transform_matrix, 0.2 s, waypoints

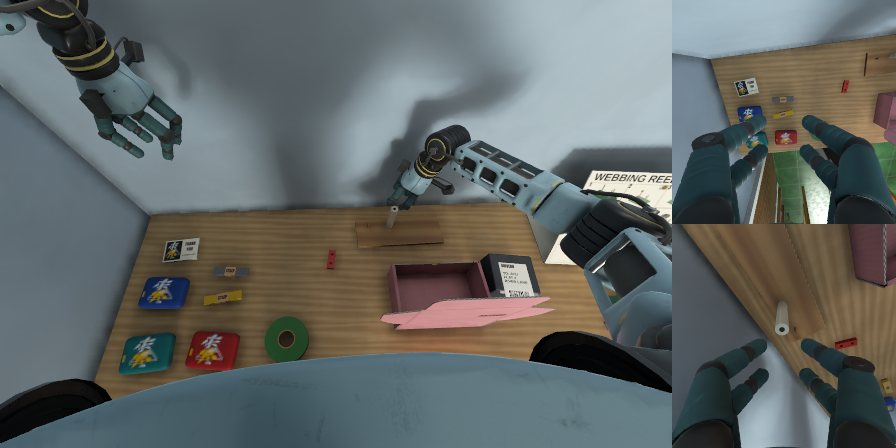R 542 -221 987, 13 23 -97, -86 51 0, 34, tips 19 -25 131, 19 25 131, -19 25 131, -19 -25 131. L 498 272 1264, 0 0 -100, -17 -99 0, 36, tips 18 26 131, 19 -26 131, -19 -26 131, -19 26 131. Base. Camera 118 -8 1603, 49 -4 -87, -9 -100 0
right matrix: -0.489 -0.863 0.130 0.542 -0.832 0.506 0.227 -0.221 -0.261 0.002 -0.965 0.987; gripper: 0.034; thumb: 0.019 -0.025 0.131; index: 0.019 0.025 0.131; middle: -0.019 0.025 0.131; ring: -0.019 -0.025 0.131
left matrix: 0.985 -0.172 0.002 0.498 -0.172 -0.985 0.002 0.272 0.002 -0.002 -1.000 1.264; gripper: 0.036; thumb: 0.018 0.026 0.131; index: 0.019 -0.026 0.131; middle: -0.019 -0.026 0.131; ring: -0.019 0.026 0.131
base: 0.000 0.000 0.000

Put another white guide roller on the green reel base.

right matrix: -0.489 -0.863 0.127 0.545 -0.833 0.505 0.225 -0.220 -0.259 0.004 -0.966 0.986; middle: -0.019 0.026 0.132
left matrix: 0.986 -0.164 -0.006 0.501 -0.164 -0.986 0.005 0.273 -0.007 -0.004 -1.000 1.262; middle: -0.019 -0.027 0.131; ring: -0.019 0.027 0.131
base: 0.001 0.000 0.000
